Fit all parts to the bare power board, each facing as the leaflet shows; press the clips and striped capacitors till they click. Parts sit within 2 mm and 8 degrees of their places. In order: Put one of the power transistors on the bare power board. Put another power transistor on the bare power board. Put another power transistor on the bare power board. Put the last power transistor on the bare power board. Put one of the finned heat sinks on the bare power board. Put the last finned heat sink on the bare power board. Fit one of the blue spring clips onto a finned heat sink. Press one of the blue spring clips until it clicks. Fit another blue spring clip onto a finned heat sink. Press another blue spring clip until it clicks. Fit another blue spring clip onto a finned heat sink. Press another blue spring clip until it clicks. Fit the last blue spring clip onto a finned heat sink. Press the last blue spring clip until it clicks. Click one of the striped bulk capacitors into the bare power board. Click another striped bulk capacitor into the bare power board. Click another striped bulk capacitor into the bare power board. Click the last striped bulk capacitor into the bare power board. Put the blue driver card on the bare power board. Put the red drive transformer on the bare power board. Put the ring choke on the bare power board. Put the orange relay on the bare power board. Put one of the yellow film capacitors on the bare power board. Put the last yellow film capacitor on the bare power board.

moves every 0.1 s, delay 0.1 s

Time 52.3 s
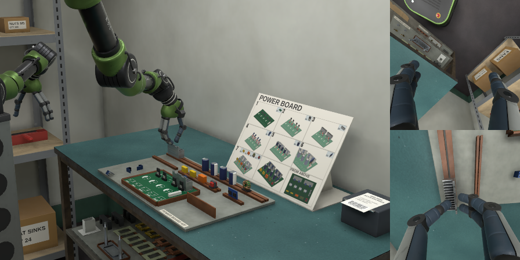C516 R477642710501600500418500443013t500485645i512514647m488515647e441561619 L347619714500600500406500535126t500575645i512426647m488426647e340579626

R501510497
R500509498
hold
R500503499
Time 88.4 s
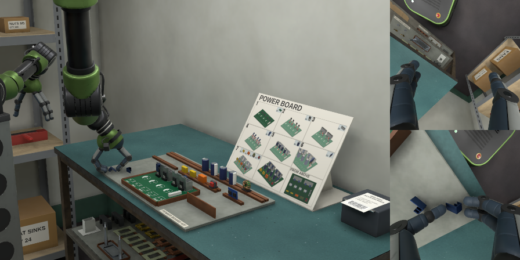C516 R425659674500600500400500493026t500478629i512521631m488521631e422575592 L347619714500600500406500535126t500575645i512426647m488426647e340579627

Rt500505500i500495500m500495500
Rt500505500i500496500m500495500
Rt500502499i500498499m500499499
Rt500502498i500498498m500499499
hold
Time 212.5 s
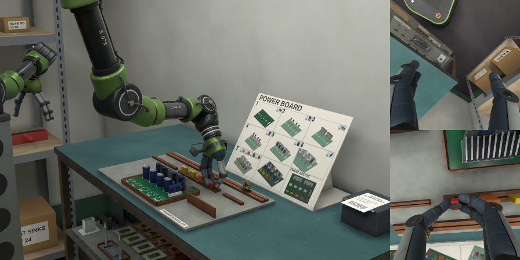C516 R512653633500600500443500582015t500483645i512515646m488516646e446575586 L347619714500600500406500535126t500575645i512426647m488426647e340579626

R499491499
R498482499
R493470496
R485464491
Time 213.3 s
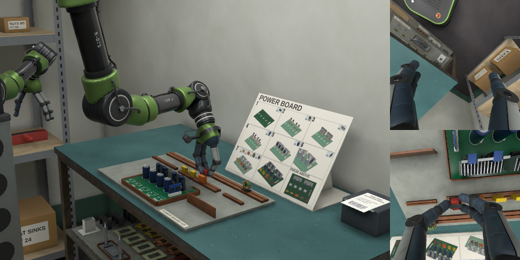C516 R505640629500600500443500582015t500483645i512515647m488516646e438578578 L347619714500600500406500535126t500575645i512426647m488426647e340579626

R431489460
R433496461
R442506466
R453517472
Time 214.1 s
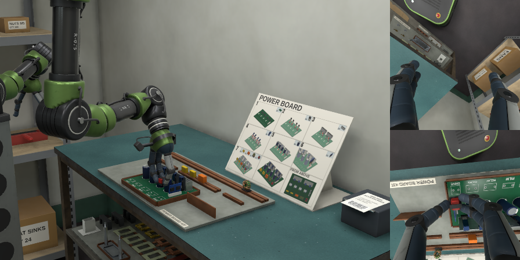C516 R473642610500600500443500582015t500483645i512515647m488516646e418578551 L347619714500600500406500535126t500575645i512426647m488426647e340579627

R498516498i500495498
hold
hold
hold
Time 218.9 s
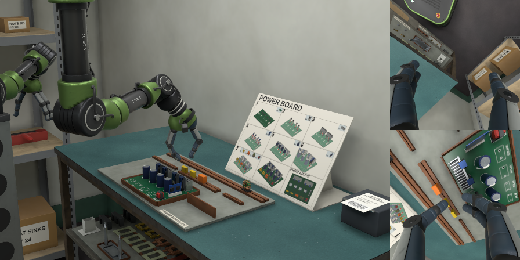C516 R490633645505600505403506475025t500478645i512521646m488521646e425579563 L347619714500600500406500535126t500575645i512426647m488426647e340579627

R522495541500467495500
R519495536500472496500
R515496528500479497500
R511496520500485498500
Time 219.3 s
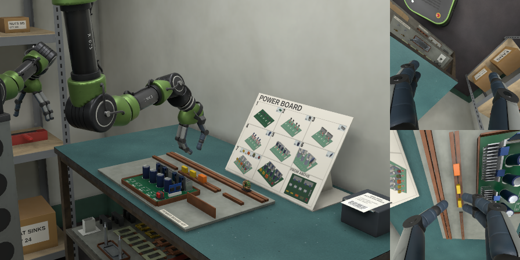C516 R497632659507600506419509442025t500478645i512521646m488521646e431579571 L347619714500600500406500535126t500575645i512426647m488426647e340579627

R507498511501491499500
hold
hold
hold
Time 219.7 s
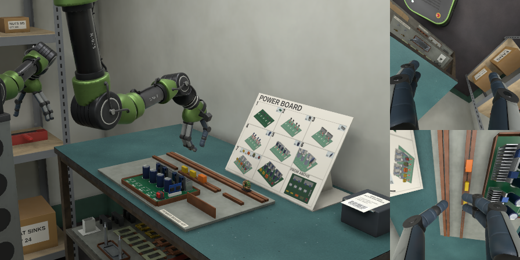C516 R499631663508599507426511434025t500478645i512521646m488521646e433579575 L347619714500600500406500535126t500575645i512426647m488426647e340579627

R499499500
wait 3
R499500499
R499500498
hold
hold
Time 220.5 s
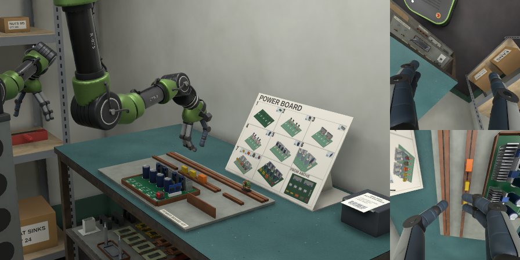C516 R499631663508599508426511434025t500478645i512521646m488521646e433579575 L347619714500600500406500535126t500575645i512426647m488426647e340579627

hold
B500499500
B497492496
B491479489
R501499497500500500500 B484464482
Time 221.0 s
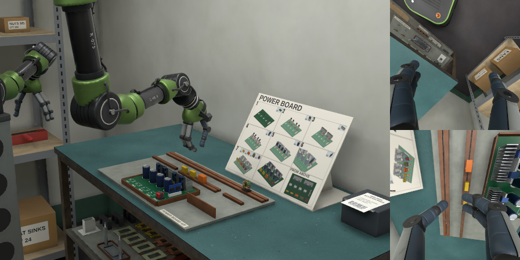C516 R500631662508599507426511434025t500478645i512521646m488521646e434579574 L347619714500600500407500536126t500575645i512426647m488426647e341579626

B479454477
B477449475
B478450475
B481457478
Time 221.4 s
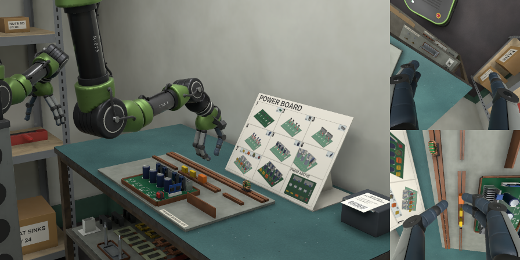C516 R512631635508599507422511439025t500478645i512521646m488521646e441579552 L364618697500600500409500541126t500575645i512426647m488426647e351579609

B487469484
B493485492
hold
hold
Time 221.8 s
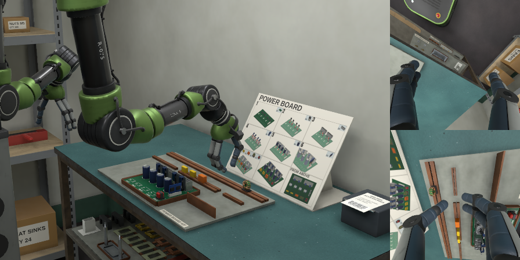C516 R521631614508599507419511443025t500478645i512521646m488521646e446579536 L376618683500600501411499546126t500575645i512426647m488426647e359579598

hold
hold
hold
hold
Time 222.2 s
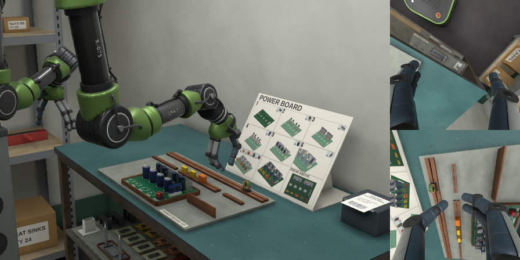C516 R520631617509599506419511442025t500478645i512521646m488521646e445579536 L375619685500600500411500546126t500575645i512426647m488426647e358579598

hold
hold
hold
R504502504t500501500i500499500
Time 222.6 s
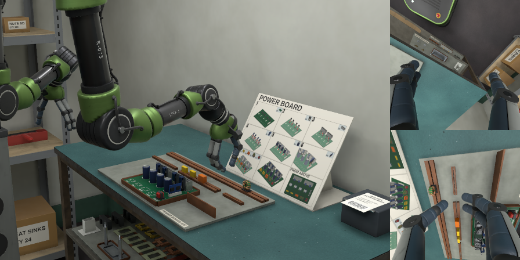C516 R521631615509599506419511443025t500478645i512521646m488521646e446579536 L375618684500600500411500546126t500575645i512426647m488426647e359579598

R510505506t500504499i500497499m500497499
R520510511t500501500i500499500m500499500
R527514516
R532517521t500498501
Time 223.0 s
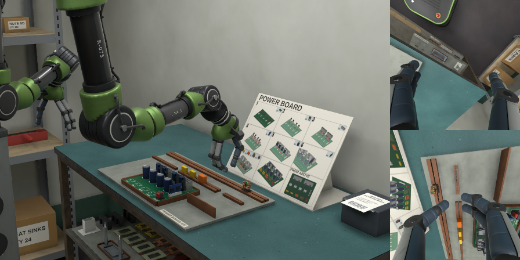C516 R523633617509599506419511442022t500481645i512519646m488520646e448578538 L375619684500600500411500546126t500575645i512426647m488426647e358579598

R534518523500500499500
R530518520
R524517516
R515515509500500499500
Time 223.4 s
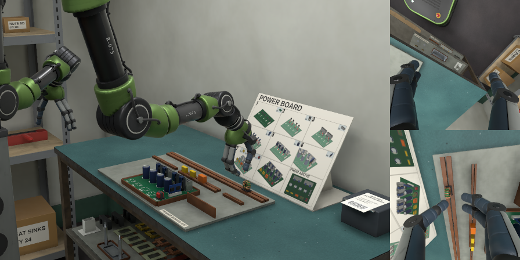C516 R534638624509599506419510442024t500479646i512520646m488520646e456575547 L375619684500600500411500546126t500575645i512426647m488426647e358579598

R508513504
R503509501
hold
hold
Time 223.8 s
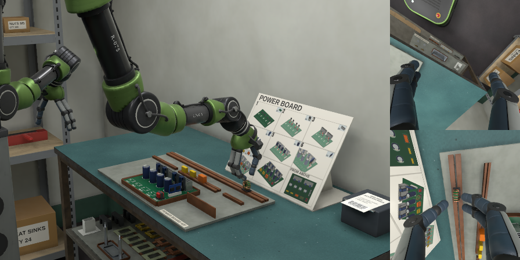C516 R537643627509599506419511442024t500479646i512520646m488520646e460573551 L375619684500600500411500546126t500575645i512426647m488426647e358579598

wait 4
R500499498
hold
hold
R500499499
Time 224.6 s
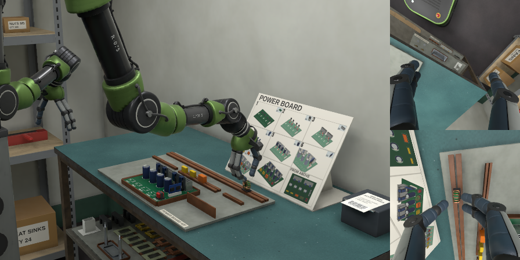C516 R538644627509599506419511442024t500479646i512520646m488520646e460573551 L375619684500600500411500546126t500575645i512426647m488426647e358579598

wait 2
R500504499
R499509499500501500500
R499513499
R499514499500502500500
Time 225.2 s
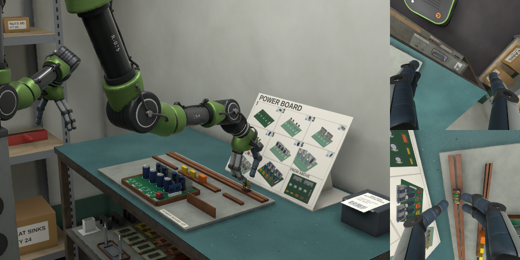C516 R538645627509599506419511443024t500479646i512520646m488520646e460573551 L375619684500600500411500546126t500575645i512426647m488426647e358579598

R500512499
R500511499
hold
R499504499
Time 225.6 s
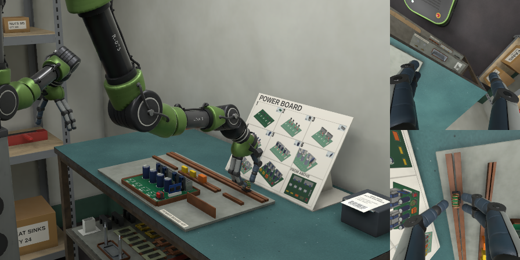C516 R538649627510599505418511444024t500479646i512520646m488520646e461573552 L375619684500600500411500546126t500575645i512426647m488426647e358579598

hold
Rt500505499i500496500m500496500
hold
Rt500505500i500496500m500496500
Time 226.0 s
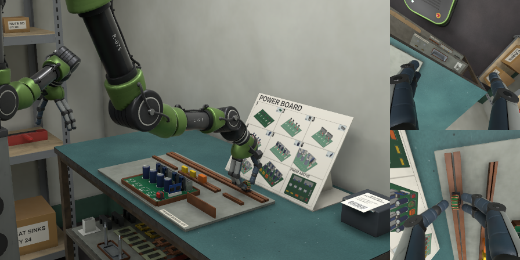C516 R538650627510599505418511444023t500479646i512519646m488520646e461573553 L375619684500600500411500546126t500575645i512426647m488426647e358579598

Rt500504500i500495500m500496500
Rt500504500m500496500
Rt500505500i500495500m500496500
Rt500499500i500499500m500498500
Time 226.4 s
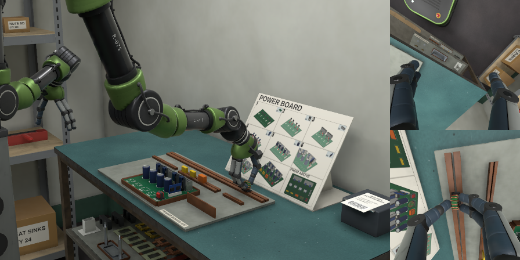C516 R538650627510599505418511444012t500485645i512514647m488515647e461573553 L375619684500600500411500546126t500575645i512426647m488426647e358579598

Rt500503499i500498499m500498499
Rt500506497i500495498m500496498
Rt500509496i500494497m500494497
hold
Rt500508497i500493498m500494498
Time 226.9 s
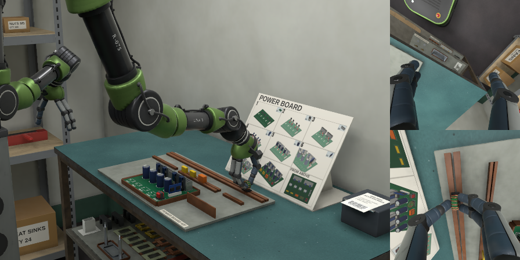C516 R538650627509599505418511444010t500486645i512513646m488514646e461573553 L375619684500600500411500546126t500575645i512426647m488426647e358579598

hold
hold
R499491499
R498482499
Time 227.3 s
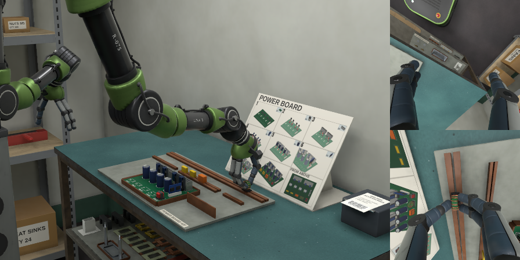C516 R538650627509599505418511444010t500487645i512514647m488514646e461573553 L375619684500600500411500546126t500575645i512426647m488426647e358579598

R493472499
R485466498
R471466496
R455471494
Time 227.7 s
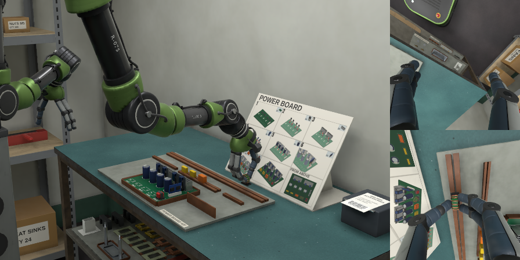C516 R536643627510599506418511444010t500487645i512513647m488514646e459574551 L375619684500600500411500546126t500575645i512426647m488426647e358579598

R439479493
R427487492499500500500
R421492490
R418495490
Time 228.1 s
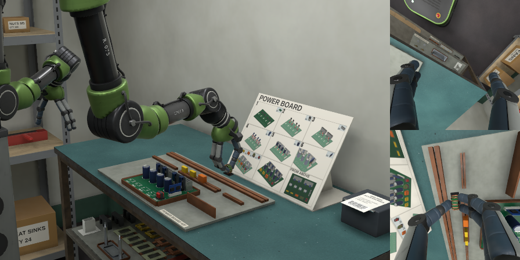C516 R520636625510599505418511444010t500487645i512513647m488514646e449578542 L375619684500600500411500546126t500575645i512426647m488426647e358579598

R417496489499500500500
R417497490
R418498490
R422501490
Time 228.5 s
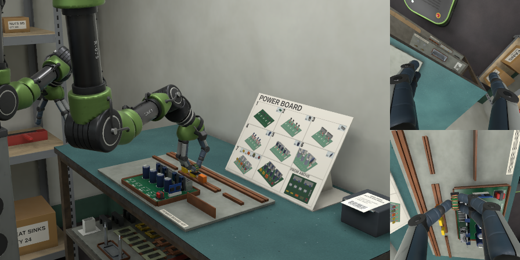C516 R494634622511599504418511444010t500487645i512513647m488514646e439579530 L375619684500600500411500546126t500575645i512426647m488426647e358579598

R431507491
R442515492499499500500
R458524494
R472530496
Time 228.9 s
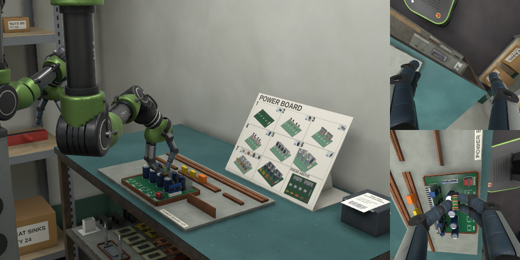C516 R472636619511599504418511444010t500487645i512513647m488514646e437579522 L375619684500600500411500546126t500575645i512426647m488426647e359579598

R485529497
R493524498
R497515499t500506498i500492497
hold
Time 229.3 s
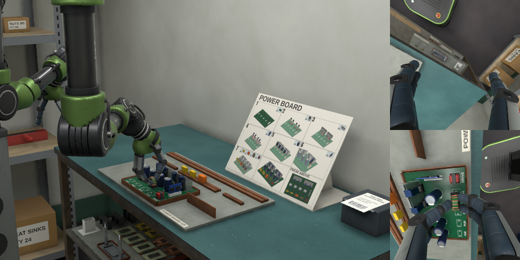C516 R465645618511599503418511443010t500487645i512513647m488514646e437579521 L375619684500600500411500546126t500575645i512426647m488426647e359579598

hold
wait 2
R500500499
R500501499501501501500
R500503499501503501500
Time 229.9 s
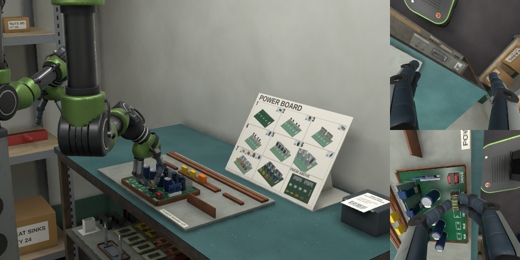C516 R464647618511599503419511443010t500487645i512513647m488514646e437579522 L375619684500600500411500546126t500575645i512426647m488426647e359579598

R500504499
R500504499
R500504499
R499504499
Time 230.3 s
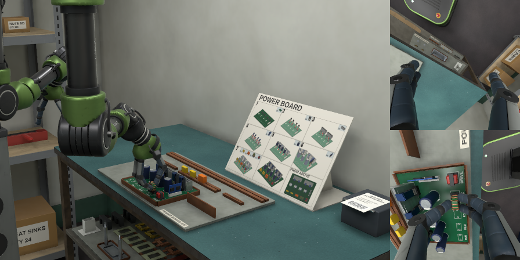C516 R465648618510599504417510445010t500487645i512513647m488514646e437579522 L375619684500600500411500546126t500575645i512426647m488426647e358579598

R499504499
R499504499
hold
hold
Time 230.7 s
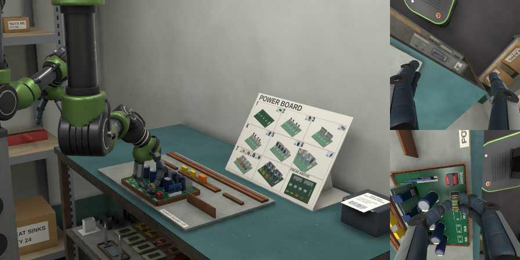C516 R464649618510599504417511445010t500487645i512513647m488514646e437579522 L375619684500600500411500546126t500575645i512426647m488426647e359579598

hold
Rt500505499i500494498m500496499
R500500499t500502499i500498499m500498499
R500499499t500499500i500501500m500501500
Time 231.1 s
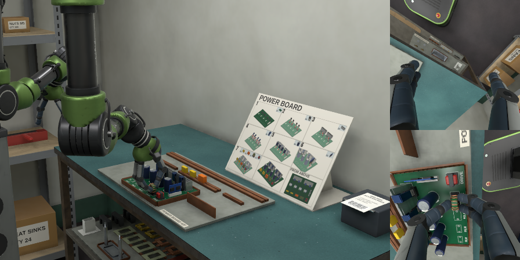C516 R465649618510599504417511445010t500486645i512513646m488513646e437579522 L375619684500600500411500546126t500575645i512426647m488426647e359579598

Rt500498500i500503500m500503500
Rt500498500i500503500m500503500
hold
Rm500501500
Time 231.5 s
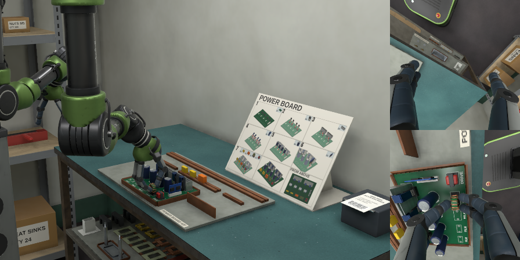C516 R465649618510599504417510445015t500484645i512515647m488516646e437579522 L375619684500600500411500546126t500575645i512426647m488426647e359579598

hold
R499498499
R499492499
R500484500t500497500i500504500m500503500
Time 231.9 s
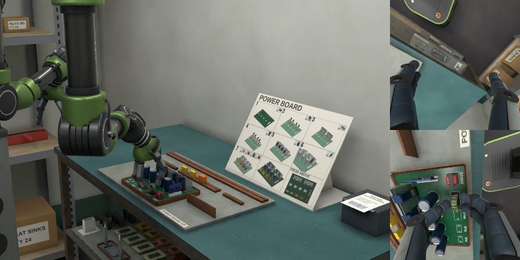C516 R465649618510599504417511445016t500483645i512516647m488517646e437579522 L375619684500600500411500546126t500575645i512426647m488426647e359579598

R502474501t500496500
R507467504501500499500
R516467509
R526473516501500499500
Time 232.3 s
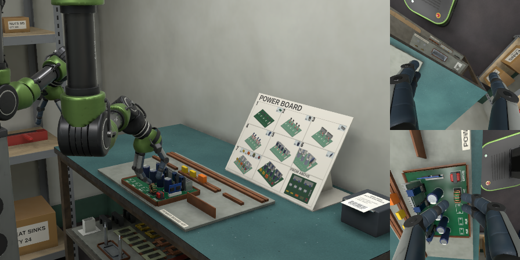C516 R466641619510599504417511445023t500480645i512520647m488519646e437579522 L375619684500600500411500546126t500575645i512426647m488426647e359579598

R539483526502499499500
R550492534502499498500
R559501539503499498500
R563506541
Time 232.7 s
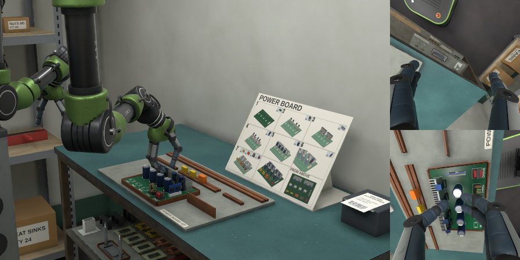C516 R478636628511599506418513445023t500479645i512520647m488519646e438579529 L375619684500600500411500546126t500575645i512426647m488426647e358579598

R560509540503499498500
R555511536
R544514529503499498500
R534517521502500498500
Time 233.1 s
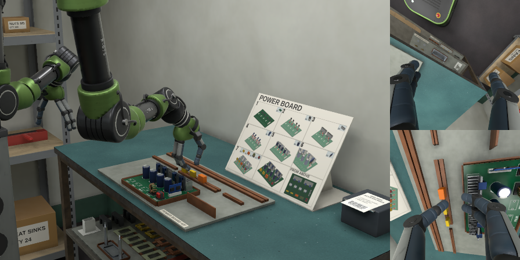C516 R496639641512599508418515444023t500479645i512520647m488519646e444578544 L375619684500600500411500546126t500575645i512426647m488426647e358579598

R521518513
R511517506
R504512502
hold
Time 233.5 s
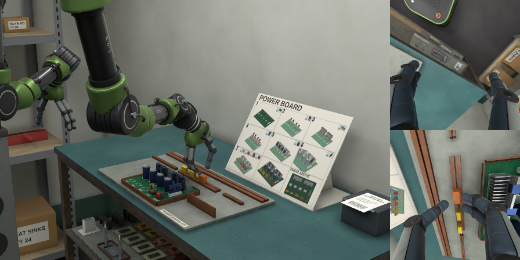C516 R503645645514599509418517445023t500479645i512520647m488519646e448575552 L375619684500600500411500546126t500575645i512426647m488426647e358579598

hold
hold
hold
R499504499
R499508499500499500500
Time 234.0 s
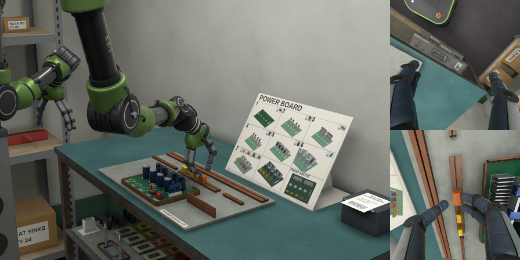C516 R504646645514599510418517445023t500479645i512520647m488519646e448575552 L375619684500600500411500546126t500575645i512426647m488426647e358579598

R499511500
R499512500
R499511500
R499510499501500499500
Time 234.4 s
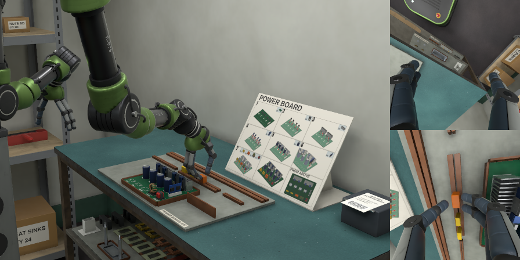C516 R503649645514599510419517444023t500479645i512520647m488519646e449575553 L375619684500600500411500546126t500575645i512426647m488426647e358579598

hold
hold
hold
R500500499t500504500i500496500m500497500
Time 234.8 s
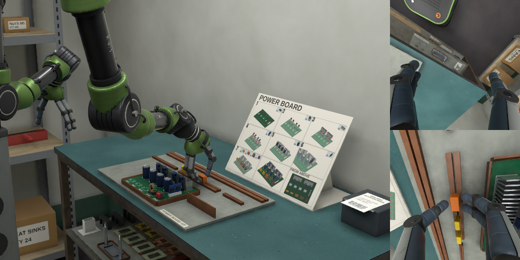C516 R503652645515598510419518444023t500479645i512520647m488519646e449575554 L375619684500600500411500546126t500575645i512426647m488426647e358579598

Ri500495500m500496500
Rt500504500i500495500
Rt500504500i500495500m500496500
Rt500504500i500495500m500496500
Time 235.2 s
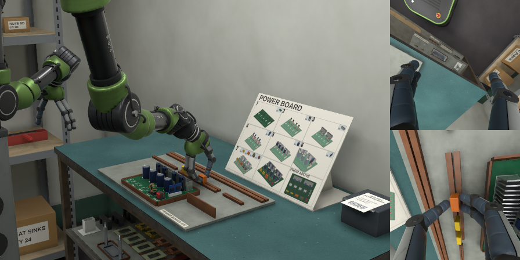C516 R503652645515598510419518444016t500483645i512516647m488516646e449575554 L375619684500600500411500546126t500575645i512426647m488426647e358579598

Rt500499500i500499500m500499500
Rt500502499i500497499m500498499
Rt500506497i500495497m500496498
Rt500509497i500493497m500495498
